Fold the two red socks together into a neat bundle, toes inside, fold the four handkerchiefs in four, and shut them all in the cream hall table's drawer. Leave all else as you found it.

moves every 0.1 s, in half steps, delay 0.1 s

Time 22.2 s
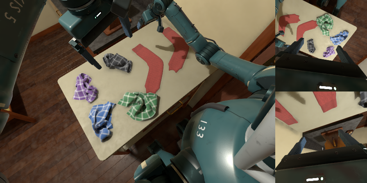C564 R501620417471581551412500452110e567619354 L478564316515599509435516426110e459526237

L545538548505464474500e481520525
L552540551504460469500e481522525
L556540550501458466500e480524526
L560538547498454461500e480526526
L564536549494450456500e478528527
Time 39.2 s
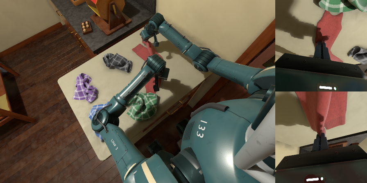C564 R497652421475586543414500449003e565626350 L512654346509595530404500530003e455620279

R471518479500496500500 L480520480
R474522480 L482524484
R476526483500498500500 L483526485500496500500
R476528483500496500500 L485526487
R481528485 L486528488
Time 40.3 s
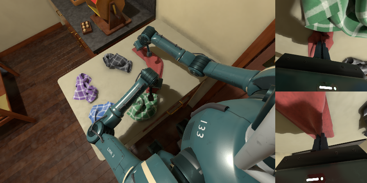C564 R486663414473586542416500446003e560629345 L505664340508595530403500526003e450626269

hold
R500502500500500500510 L500500500500500500510
R500502500500500500505 L500500500500500500505
R500500500500500500505 L500500500500500500505
hold
hold
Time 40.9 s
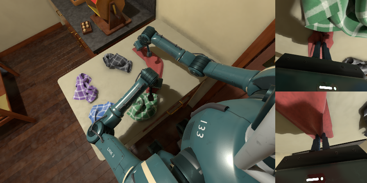C564 R486663414473586542416500446013e560629345 L505664340508595530403500526013e450626269

R500500500
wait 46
R500500500500500500507 L500500500500500500507
hold
L500502500
hold
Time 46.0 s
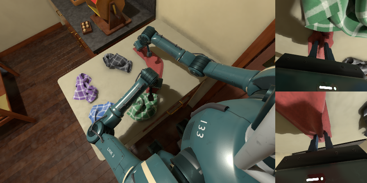C564 R486663414473586542416500446022e560629345 L505664340508595530403500526022e450626269

hold
hold
R500500500500500500507 L500500500500500500507
hold
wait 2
R499500498500500500507 L500500500500500500507
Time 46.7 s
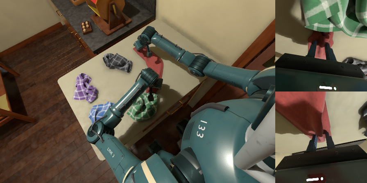C564 R486663414473586542416500446029e560629345 L505665340508595530403500526029e450626269

hold
R499502498500500500507 L500500500500500500507
hold
R500500500500500500508 L500502500500500500507
hold
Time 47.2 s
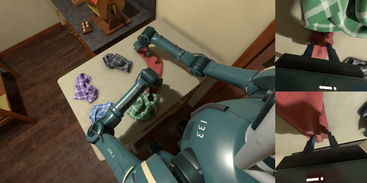C564 R486663413473586542416500446043e560629344 L505665340508595530403500526043e450626269

hold
R498500501
hold
hold
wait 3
R503476500 L500492500
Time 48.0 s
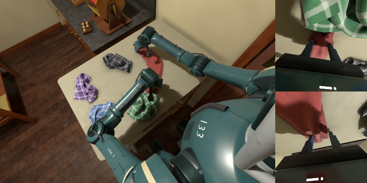C564 R486663413473586542416500446051e559629345 L505665340508595530403500526050e450626269

R507454502 L500486500
R518448506 L500484500
R529458508 L500484500
R537464512 L500484500
R543466512 L500484500500500500503
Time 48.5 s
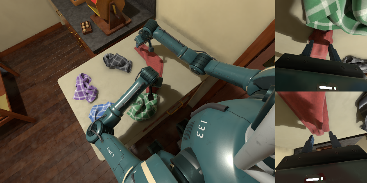C564 R490653414473586543416500446051e562627347 L505662340508595530403500526050e449625269

R544466511 L500484500
R544468511 L500484500500500500504
R543468512 L500484500e498486507
R543468512 L500484500500500500503
R545466513 L500484500
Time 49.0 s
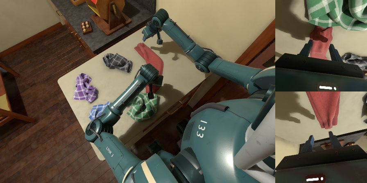C564 R501644418473586542416500446051e569628350 L505657340508595530403500526057e449623270

R543468512 L500484500
R526480508
hold
L500500500
hold
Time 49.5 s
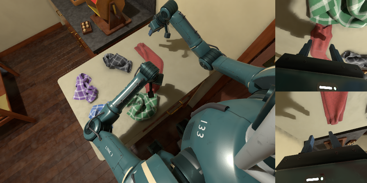C564 R509638420473586542416500446051e573627353 L505654340508595530403500526060e448621271

R501500494499498498497 L499496498498498501497
R506498472494490495500e511500504 L489482486496492501500
R511498449488484491496 L478468474494486499496
R514496436486480488500 L474460470493484501500
R515496435485480487500 L473458468493482501496
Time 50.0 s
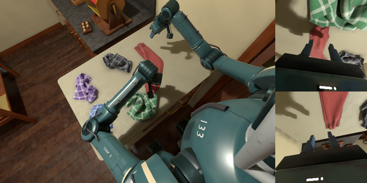C564 R511638412474590535421501439044e575628353 L502650336506596528402500519053e447620271

R517496434485480487500 L474458467493482501500e478470492
R517498434485480487496 L474460467492484499496e473452491
R512498435485480487500e507502502 L473460468492484499500e470438488
R504500436486480488500e520490512 L473460468493482501496e472442486
R496504437490480490500e528484519 L473458468491482502500e475442487
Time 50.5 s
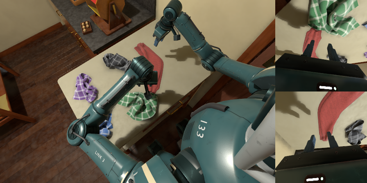C564 R515637395480596518434501425040e577630352 L494638327501598522400501503041e440609268

R492508438494480489500e524482517 L474460467493484501500e475440481
R488510436494480489500e515484513 L467470467494482499500e475456471
R486510437494480492500e507484509 L460484465494480499500e475478461
R485510438494480492500e503486508 L456490463496480498500e474474454
R486508440495480491500e496484508 L458490462496482498497e474472450
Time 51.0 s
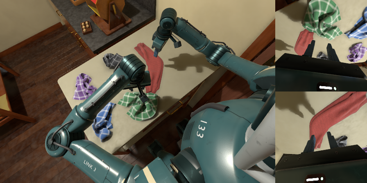C564 R512640378486599510449502414040e582626356 L485630318498599516401500485041e434597261

R488508439494480489500e493484508 L458490462496482498500e481482449
R488510439493480491500e491486505 L456492463496480498500
R488510439494480492500e487488503 L456490463497480500500
R486508437494480492497e485484504 L457490460497480500500
R486508437495480491497e485476507 L456490463497480500500
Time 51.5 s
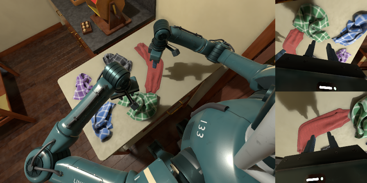C564 R509642361494600504466501406040e580622358 L474628308497599513405501468038e428593247

R486510440495480491500e486472508 L456492463496480498500
R485518445495486494500e486472508 L456492463496480498500
R484526449496492495500e489478506 L458490462496480501497
R483534452499496498500e488478504 L458490462496480501500
R484536459e491480505 L460490465496482498500
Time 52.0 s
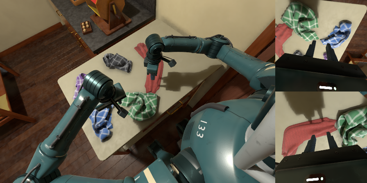C564 R505647346500600500478500402037e576615360 L462625297495600509413500450035e425591232

R489524476e494488502 L474494477499488498500
R497508492 L489498493500496500500
hold
hold
hold
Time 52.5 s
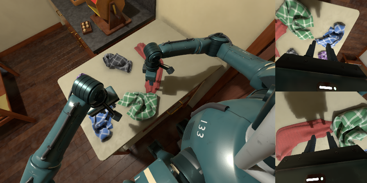C564 R503651341500600500479500402037e574612360 L457624294496600507417500444035e425590225

hold
R500502500
R499506498e500494503
R498510497e500492503
R498510497e500490503
R498510497e500490503
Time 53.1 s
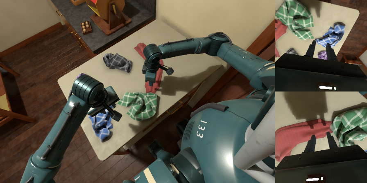C564 R503653341500600500479500402037e574611360 L457624294496600507417500444035e425591226

R499510498
R499510498
R498512497
R498512497
R499510496
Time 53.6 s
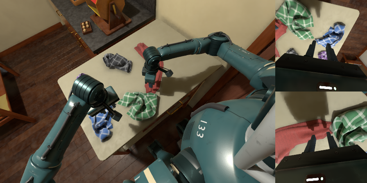C564 R503656340500600500479500402037e574611360 L457624294496600507417500444035e425591226

R499510496
R498510497
R499510498
R499510498
R500512500
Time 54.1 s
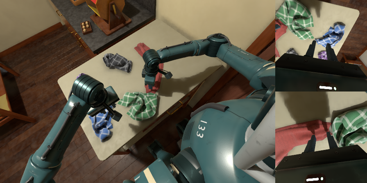C564 R502659340500600500479500402037e574612360 L457624294496600507417500444035e425591226

R500512500
R500512500
R500510500
R500510500
R500510500
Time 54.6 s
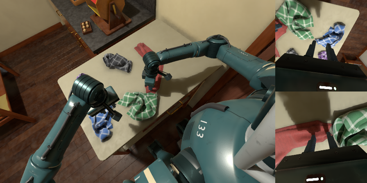C564 R502662340500600500479500402037e574614359 L457624294496600507417500444035e425591226

R500510500
R500512500
R500512500
R500512500
R500510500
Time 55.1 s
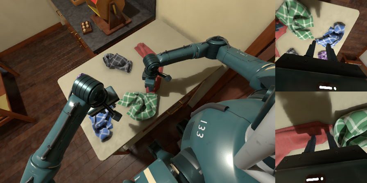C564 R502665340500600500479500402037e574615359 L457624294496600507417500444035e425591226

R500510500
R500510500
R500500500
hold
hold
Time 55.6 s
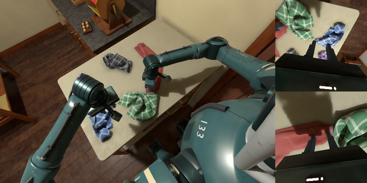C564 R502665340500600500479500402037e574616359 L457624294496600507417500444035e425591226

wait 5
R500504500
hold
R500506500
R500506500497498500495
hold
R500508500500500500500
hold
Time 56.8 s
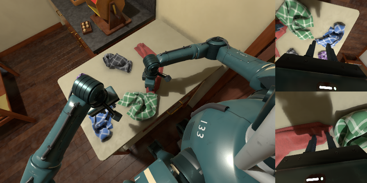C564 R502666340500600500479500402032e575616359 L457624294496600507417500444035e425591226

R500506497500500500495
hold
R502508499497500500495
hold
R500506500499500498495
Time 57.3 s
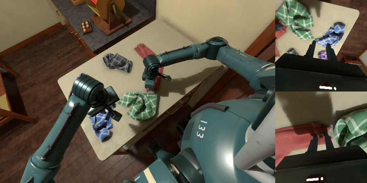C564 R502666340500600500479500402023e575616359 L457624294496600507417500444035e425591226

hold
R500508497500500500495
hold
R502506499497500500496
hold
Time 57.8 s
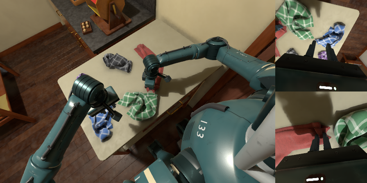C564 R502666340500600500479500402014e574616359 L457624294496600507417500444035e425591226

R502508499500500500497
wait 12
R502506499
hold
R502508499
hold
hold
hold
hold
hold
hold
hold
R502506499
hold
R502508499
hold
hold
hold
hold
hold
hold
hold
R502506499
hold
R502508499
hold
hold
hold
hold
hold
hold
hold
R502506499
hold
R502508499
hold
hold
hold
hold
hold
hold
hold
R502506499
hold
R502508499
hold
hold
R501496502
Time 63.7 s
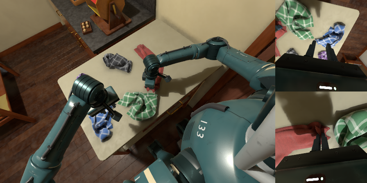C564 R502666340499600500479500402005e575616359 L457624294496600507417500444035e425591226

R502484503
R501476504
R502472506
R502474509
R503474513
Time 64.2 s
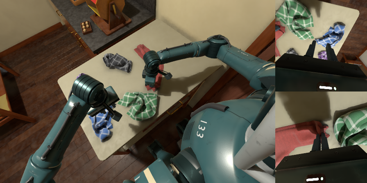C564 R503661341500600500479500402005e575614360 L457624294496600507417500444035e425591226

R503476513
R503478513
R502486509
hold
hold
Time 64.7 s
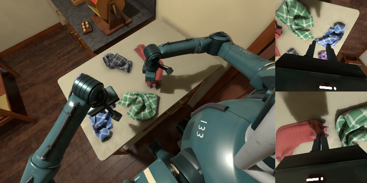C564 R503655343500600500479500402005e575611361 L457624294496600507417500444035e425591226

hold
R503496510
R504490522
R506488528
R506490528
R506492528
R506494528
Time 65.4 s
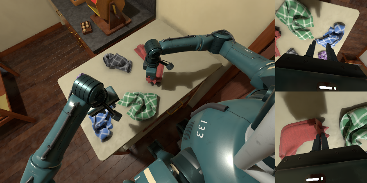C564 R504653349500600500479500402005e577610362 L457624294496600507417500444035e425591226

R506498528
R508498529
R506500528496500501500
R505504526491500502500
R506510524484500502500
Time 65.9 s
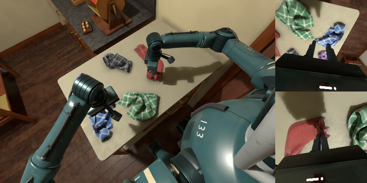C564 R506652356500600499479498402005e580609363 L457624294496600507417500444035e425591226

R506510521480500503500
R506512521478500504500
R503512520479500506500
R505514519481500505500
R504516518485500504500
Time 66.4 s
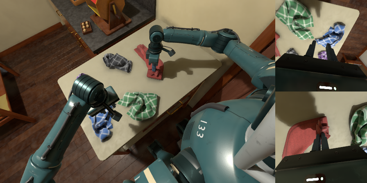C564 R507655362496598481479481404005e583611363 L457624294496600507417500444035e425591226

R502522516
R504524515
R504526515
R504524515499500498500
R502516509
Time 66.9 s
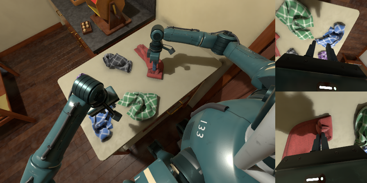C564 R508661367494597474480474406005e584613362 L457624294496600507417500444035e425591226

hold
hold
hold
R500500503500500500506
R502498506500500500512
R502498506
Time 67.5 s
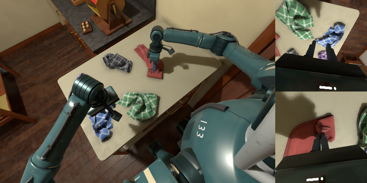C564 R509663368495596474480473406009e583614362 L457624294496600507417500444035e425591226

R501498507501500502505
R501498507
R502496506500500500506
R502498506
R501498507
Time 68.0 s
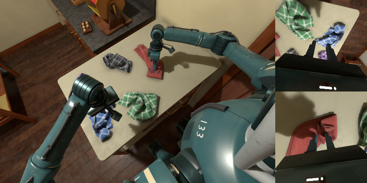C564 R509662370495596474480473406028e584614362 L457624294496600507417500444035e425591226

hold
hold
hold
R502484506
R503466510502500499504
